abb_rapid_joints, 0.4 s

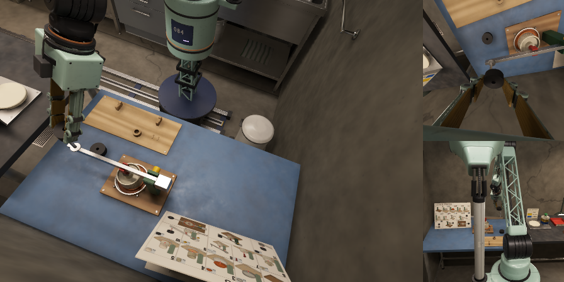R joints -4 37 107 122 -16 -99, 920 -19 291, 46 -20 -87, 41 91 0, 56. Torso joints 224. Camera 1091 401 830, -48 -4 -88, -33 94 13
MoveAbsJ [-3.8,36.6,107.5,122.3,-15.9,-98.7], vmax, fine, tool0;
g_MoveTo 55.9;
Set_torso [223.8];

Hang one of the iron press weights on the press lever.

MoveAbsJ [-2.7,38.2,107.2,115.0,-15.0,-91.8], vmax, fine, tool0;
g_MoveTo 46.4;
